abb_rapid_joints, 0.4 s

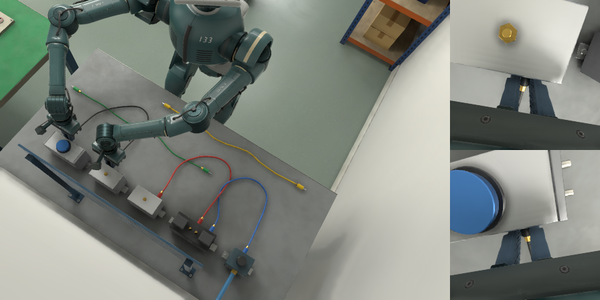R joints 91 36 -103 74 -92 70 -142, 596 -235 54, 18 1 -98, 1 -100 -1, 14. L joints 89 -6 -103 47 -90 73 -126, 594 -42 52, 18 -1 -98, 1 -100 1, 13. Torso joints 362. Base. Camera 792 441 1392, -34 -11 -94, -53 84 9
T_ROB_R: MoveAbsJ [90.8,36.4,-102.6,73.7,-92.0,70.3,-141.8], vmax, fine, tool0;
T_ROB_R: g_MoveTo 13.5;
T_ROB_L: MoveAbsJ [88.8,-5.6,-103.0,46.6,-90.2,73.2,-126.1], vmax, fine, tool0;
T_ROB_L: g_MoveTo 13.4;
Set_torso [362.3];
Set_base [0.0,0.0,0.0];

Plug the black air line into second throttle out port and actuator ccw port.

T_ROB_R: MoveAbsJ [90.9,37.0,-102.6,74.9,-92.3,70.0,-141.2], vmax, fine, tool0;
T_ROB_R: g_MoveTo 0.0;
T_ROB_L: MoveAbsJ [89.1,-4.7,-103.2,48.7,-90.6,72.8,-124.8], vmax, fine, tool0;
T_ROB_L: g_MoveTo 0.0;
